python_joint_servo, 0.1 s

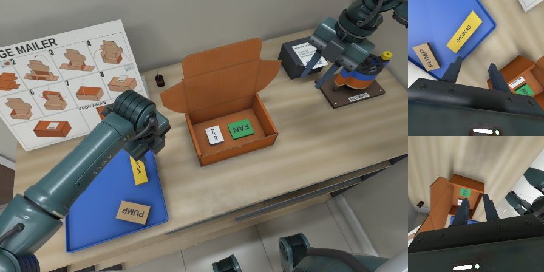R joints 120 39 -103 84 -57 88 -77, 500 -169 227, 0 26 -97, -86 -49 -13, 30. L joints 117 48 -114 99 -81 82 -99, 494 254 115, 11 7 -99, 54 -84 0, 58. Torso joints 300. Base. Camera 196 174 678, 46 -10 -88, -29 -96 -5
right.servo_j([2.088, 0.688, -1.801, 1.459, -1.002, 1.542, -1.337])
right.gripper.move(0.030)
left.servo_j([2.036, 0.829, -1.988, 1.733, -1.407, 1.436, -1.731])
left.gripper.move(0.058)
torso.move(0.300)
base.move(0.000, 0.000, 0.000)

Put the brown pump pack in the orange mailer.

left.servo_j([2.087, 0.980, -2.049, 1.865, -1.446, 1.464, -1.570])
